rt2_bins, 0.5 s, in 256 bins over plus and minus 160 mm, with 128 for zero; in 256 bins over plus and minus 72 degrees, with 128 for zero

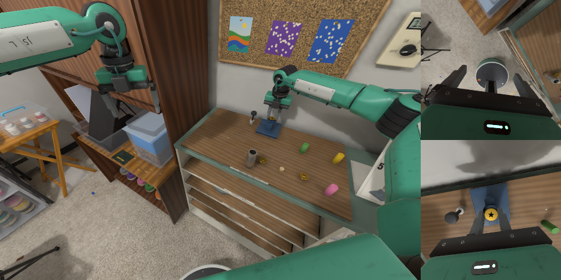R 701 -458 955, 8 -9 -99, -66 -75 1, 31. L 570 120 1139, 0 0 -100, 0 -100 0, 110. Base. Camera 138 -18 1380, 72 -15 -68, -20 -98 0

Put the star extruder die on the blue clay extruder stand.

0 128 129 126 128 128 128 200 128 128 128 128 128 128 0 128 128 128
